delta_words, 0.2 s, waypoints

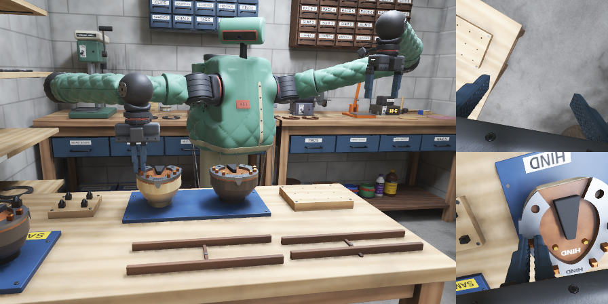R -234 256 846, 2 100 -5, 99 -1 17, 8. L 496 57 1062, 0 100 0, 90 0 43, 110. Base. Camera 1198, 1 24 97, 100 -2 0

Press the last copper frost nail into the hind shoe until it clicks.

R down 2 tipright 1 open 14 L near 1 tipaway 0 B500500501
